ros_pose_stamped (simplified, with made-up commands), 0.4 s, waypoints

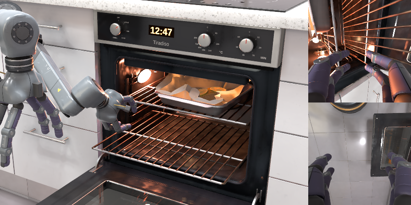R 678 123 783, 0 0 -100, 0 100 0, 151, tips 22 -87 176, 22 87 176, -22 87 176, -22 -87 176. L 568 717 618, 1 79 -61, 0 -61 -79, 44, tips 22 26 176, 22 -37 178, -22 -37 179, -22 26 176. Camera 1397 -570 1234, -45 82 -34, 87 49 1
right_pose: {position: {x: 0.6778, y: 0.1229, z: 0.7833}, orientation: {x: -0.001, y: -1.000, z: 0.000, w: 0.000}}
right_gripper: {position: 0.1513}
right_thumb: {thumb_x: 0.0221, thumb_y: -0.0874, thumb_z: 0.1760}
right_index: {index_x: 0.0221, index_y: 0.0872, index_z: 0.1761}
right_middle: {middle_x: -0.0221, middle_y: 0.0872, middle_z: 0.1761}
right_ring: {ring_x: -0.0221, ring_y: -0.0872, ring_z: 0.1761}
left_pose: {position: {x: 0.5684, y: 0.7170, z: 0.6180}, orientation: {x: -0.898, y: 0.001, z: -0.003, w: 0.441}}
left_gripper: {position: 0.0435}
left_thumb: {thumb_x: 0.0221, thumb_y: 0.0255, thumb_z: 0.1761}
left_index: {index_x: 0.0221, index_y: -0.0372, index_z: 0.1782}
left_middle: {middle_x: -0.0221, middle_y: -0.0372, middle_z: 0.1789}
left_ring: {ring_x: -0.0221, ring_y: 0.0256, ring_z: 0.1761}

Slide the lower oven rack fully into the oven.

right_pose: {position: {x: 0.6781, y: 0.1226, z: 0.7831}, orientation: {x: -0.001, y: -1.000, z: 0.000, w: 0.000}}
left_pose: {position: {x: 0.5697, y: 0.5935, z: 0.5944}, orientation: {x: -0.898, y: 0.001, z: -0.001, w: 0.439}}
left_gripper: {position: 0.0321}
left_index: {index_x: 0.0221, index_y: -0.0268, index_z: 0.1762}
left_middle: {middle_x: -0.0221, middle_y: -0.0255, middle_z: 0.1758}
left_ring: {ring_x: -0.0221, ring_y: 0.0260, ring_z: 0.1762}
